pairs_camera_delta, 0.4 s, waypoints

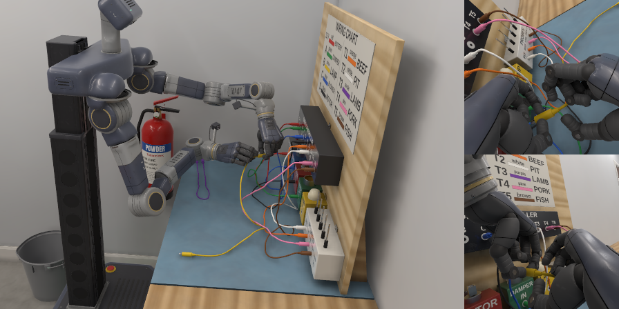R 88 11 1490, 93 36 11, 21 -26 -94, 11, tips 17 28 106, 18 65 108, 6 44 74, -10 40 66, -22 39 60. L 111 13 1503, -8 89 45, -33 -45 83, 0, tips 18 -36 105, 19 -56 108, 6 -45 63, -10 -43 56, -22 -42 51. Base. Camera 786, 7 -91 -41

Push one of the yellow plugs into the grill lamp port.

R: position x=+1 y=+1 z=+0 rotation rx=+0.0 ry=-0.1 rz=+0.1 grip=-6 thumb thumb_x=+0 thumb_y=+5 thumb_z=+0 index index_x=+0 index_y=-4 index_z=+0 middle middle_x=+0 middle_y=+0 middle_z=+1 little little_x=+0 little_y=+0 little_z=+0 | L: position x=-1 y=+0 z=-1 rotation rx=+0.0 ry=+0.1 rz=+0.0 thumb thumb_x=+2 thumb_y=-16 thumb_z=-9 index index_x=+2 index_y=+16 index_z=-10 middle middle_x=+0 middle_y=+0 middle_z=+0 ring ring_x=+0 ring_y=+0 ring_z=+0 little little_x=+1 little_y=+1 little_z=+1 | base forward=+0 left=+0 turn_left=+0.0
